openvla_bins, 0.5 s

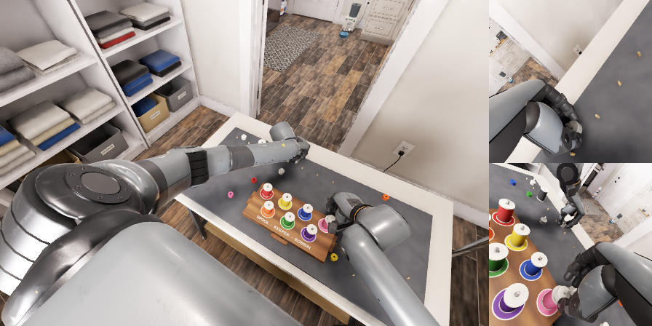R 274 163 641, 0 61 79, 9 -79 60, 27, tips 16 25 124, 26 69 125, 6 68 125, -13 40 67. L 222 -17 884, 0 59 80, -82 46 -34, 17, tips 16 -29 124, 25 -62 126, 6 -63 124, -13 -41 64. Camera 723, 0 -61 -80

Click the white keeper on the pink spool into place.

131 128 128 128 128 128 26 128 132 128 128 123 128 128 122 128 128 128 128 128 128 128 128 128 128 6 128 128 128 128 129 128 128 129 128 128 128 125
